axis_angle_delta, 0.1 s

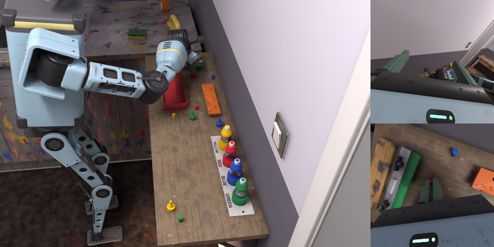R 549 62 946, 36 16 -92, 43 -90 1, 6. L 473 211 1312, 67 -73 -11, -72 -68 13, 110. Base. Camera 178 -1293 1898, 18 72 -68, 97 -24 0

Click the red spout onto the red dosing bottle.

right position: -0.6 -0.9 2.1; gripper: 0.0
left position: 0.0 0.0 0.0
